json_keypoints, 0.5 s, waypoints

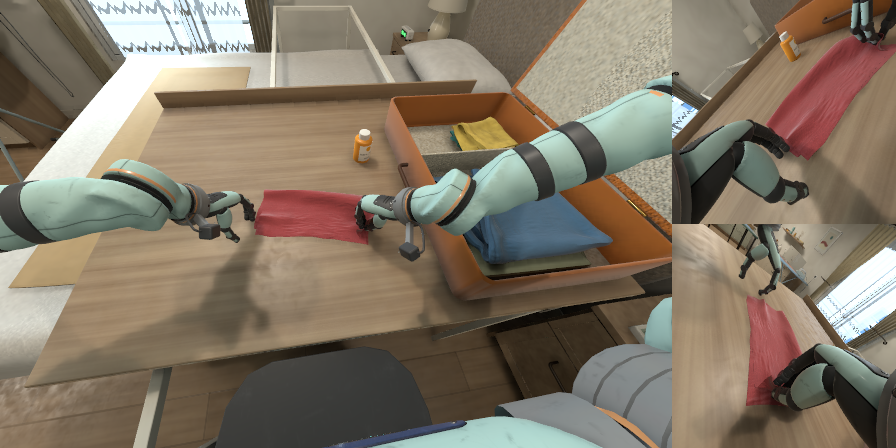R 417 -124 25, 6 9 -99, 78 62 10, 0, tips 11 36 103, 17 45 105, 3 46 104. L 447 133 27, -12 -10 -99, -91 40 7, 44, tips 12 -11 105, 18 -67 105, 4 -68 105. Base. Head -9 46. Camera 170 -12 429, 54 -10 -84, -15 -99 3
{"right": {"points": [409.6, -135.3, 144.3, 408.8, -130.6, 24.0, 424.4, -118.2, 26.1], "thumb": [11.5, 35.8, 103.3], "index": [17.1, 45.3, 104.6], "middle": [3.3, 46.1, 104.1]}, "left": {"points": [461.8, 144.4, 145.5, 418.1, 145.6, 29.3, 476.5, 119.9, 24.7], "thumb": [12.2, -10.8, 104.7], "index": [17.6, -67.2, 105.2], "middle": [3.6, -67.7, 105.3]}, "base": [0.0, 0.0, 0.000], "head": [-0.149, 0.798]}

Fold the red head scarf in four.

{"right": {"points": [407.2, -137.7, 140.1, 406.4, -132.3, 19.9, 421.6, -119.5, 22.0], "thumb": [13.5, 42.4, 101.0], "index": [16.8, 39.7, 102.5], "middle": [3.4, 44.6, 103.3]}, "left": {"points": [461.9, 144.8, 145.5, 418.2, 146.0, 29.3, 476.5, 120.3, 24.7], "thumb": [12.3, -10.6, 104.7], "middle": [3.7, -68.0, 105.2]}, "base": [-0.1, 0.0, 0.000]}
